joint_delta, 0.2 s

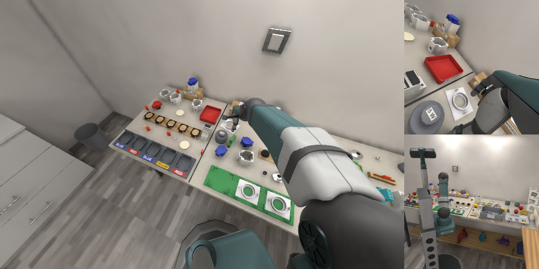R joints -75 29 88 25 6, 211 627 115, -6 2 -100, 34 94 0, 45, tips 15 6 124, 15 88 125, 6 44 74. Torso joints 492. Base. Head 76 55. Camera -43 243 633, 14 56 -82, 97 -24 0

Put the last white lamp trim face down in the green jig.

R501499503498500501t500500500i500500499m500500499 B505500521
